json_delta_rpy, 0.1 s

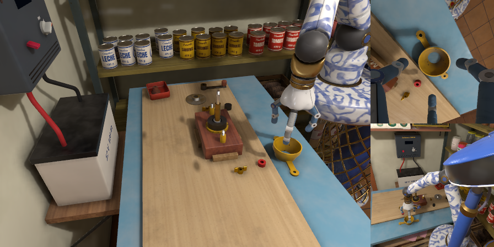R 397 273 108, 1 0 -100, -42 91 0, 97, tips 0 -57 147, 49 28 146, -49 28 147. Base. Camera 771 828 593, -9 -80 -60, -99 14 -5

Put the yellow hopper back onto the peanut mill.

{"arm": {"position": {"x": -0.3, "y": 1.0, "z": -6.5}, "rotation": {"roll": -0.1, "pitch": 0.1, "yaw": -0.2}}}
